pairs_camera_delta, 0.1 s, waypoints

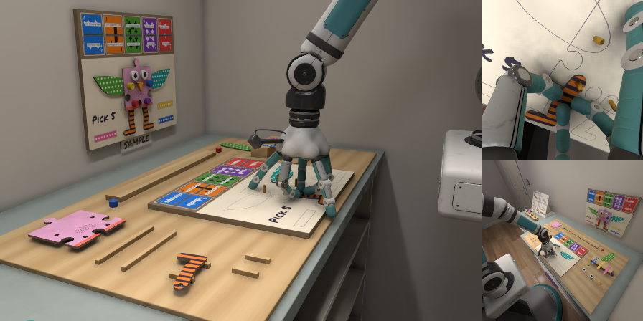R 122 73 915, -1 96 27, 72 -18 68, 16, tips 0 -14 131, 101 -35 138, 11 15 134, -8 12 130, -97 -31 141. Base. Camera 336, 0 -96 -27

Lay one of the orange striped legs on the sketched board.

position x=-1 y=+4 z=-3 rotation rx=-0.5 ry=+6.4 rz=+1.0 grip=-4 thumb thumb_x=+0 thumb_y=+1 thumb_z=-1 index index_x=-3 index_y=+3 index_z=+2 middle middle_x=-4 middle_y=-6 middle_z=-4 ring ring_x=-3 ring_y=+1 ring_z=+3 little little_x=+0 little_y=+0 little_z=+0 | base forward=+0 left=+0 turn_left=+0.0
